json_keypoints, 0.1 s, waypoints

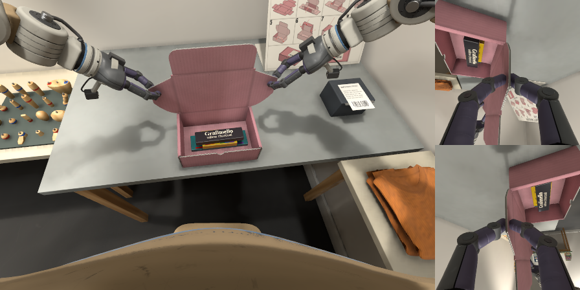R 508 -151 186, 13 62 -77, -97 25 3, 0, tips 0 -6 146, 0 8 146. L 469 165 186, 27 -57 -78, 88 47 -3, 0, tips 0 6 146, 0 -8 146. Base. Head 0 60. Camera 89 0 563, 50 0 -87, 0 -100 0
{"right": {"points": [492.5, -225.3, 278.7, 517.7, -153.4, 185.4, 498.3, -148.5, 186.1], "thumb": [0.0, -5.9, 145.7], "index": [0.0, 8.4, 146.0]}, "left": {"points": [437.0, 233.9, 278.9, 478.2, 170.1, 185.4, 460.5, 160.8, 186.1], "thumb": [0.0, 6.5, 145.5], "index": [0.0, -7.8, 145.9]}, "base": [0.0, 0.0, 0.000], "head": [0.000, 1.046]}

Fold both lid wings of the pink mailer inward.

{"right": {"points": [462.7, -209.2, 284.5, 496.9, -151.1, 184.8, 481.0, -139.4, 188.1], "thumb": [0.0, 6.4, 139.5], "index": [0.0, -9.7, 136.8]}, "left": {"points": [412.9, 210.8, 284.7, 460.2, 162.4, 185.0, 447.2, 147.0, 188.4], "thumb": [0.0, -5.9, 138.9], "index": [0.0, 11.1, 137.3]}, "head": [0.000, 1.044]}
